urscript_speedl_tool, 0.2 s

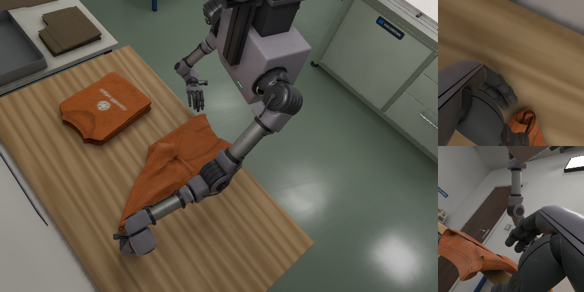R 118 1349 1075, 16 50 -85, 9 -87 -49, 55, tips 15 11 124, 24 81 126, 5 82 125, -14 82 122, -36 83 110. L -147 1310 409, -29 56 77, 11 -78 61, 42, tips 15 -18 125, 23 -75 126, 5 -75 125, -13 -76 122, -34 -76 109. Base. Camera 1362, 14 84 53, 99 -16 0

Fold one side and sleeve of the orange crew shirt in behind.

speedl(in_tool([-0.034, 0.030, -0.045, 0.06, 0.07, 0.12]), a=5) # right
rq_move(109) # right
set_thumb([0.000, 0.000, 0.000]) # right
set_index([0.000, 0.000, 0.000]) # right
set_middle([0.000, 0.000, 0.000]) # right
set_ring([0.000, 0.000, 0.000]) # right
set_little([0.000, 0.000, 0.000]) # right
speedl(in_tool([-0.028, 0.029, -0.036, 0.06, 0.12, 0.26]), a=5) # left
rq_move(143) # left
set_thumb([0.000, 0.000, 0.000]) # left
set_index([0.000, 0.000, 0.000]) # left
set_middle([0.000, 0.000, 0.000]) # left
set_ring([0.000, 0.000, 0.000]) # left
set_little([0.000, 0.000, 0.000]) # left
set_base([0.000, 0.000, 0.00])
